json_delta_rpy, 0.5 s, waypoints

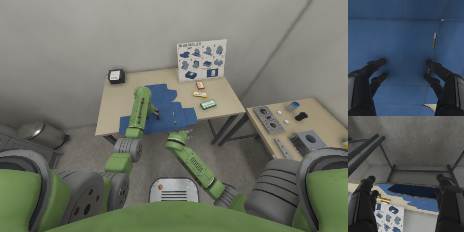R 414 -41 846, 54 -13 -83, -5 98 -18, 126, tips 18 -74 147, 18 74 147, -18 75 146, -18 -74 147. L 560 170 817, 1 0 -100, -16 99 0, 85, tips 18 50 147, 18 -51 146, -18 -52 147, -18 51 147. Base. Head 0 57. Camera 97 -1 1559, 54 0 -84, 0 -100 0

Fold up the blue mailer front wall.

{"right": {"position": {"x": 52.8, "y": 4.5, "z": 23.4}, "rotation": {"roll": 1.8, "pitch": 14.9, "yaw": 1.2}, "thumb": {"thumb_x": 0.0, "thumb_y": 0.8, "thumb_z": 0.0}, "index": {"index_x": 0.0, "index_y": -0.1, "index_z": 0.1}, "middle": {"middle_x": 0.0, "middle_y": -2.5, "middle_z": 0.8}, "ring": {"ring_x": 0.0, "ring_y": 0.1, "ring_z": 0.1}}, "left": {"position": {"x": -4.9, "y": -0.7, "z": -14.1}, "rotation": {"roll": -0.1, "pitch": 0.8, "yaw": -0.5}, "grip": 0.70, "thumb": {"thumb_x": 0.0, "thumb_y": 1.0, "thumb_z": 0.0}, "index": {"index_x": 0.0, "index_y": -1.2, "index_z": 0.9}, "middle": {"middle_x": 0.0, "middle_y": 1.0, "middle_z": 0.0}, "ring": {"ring_x": 0.0, "ring_y": -1.4, "ring_z": 1.5}}, "base": {"forward": 0.1, "left": 0.0, "turn_left": 0.0}}
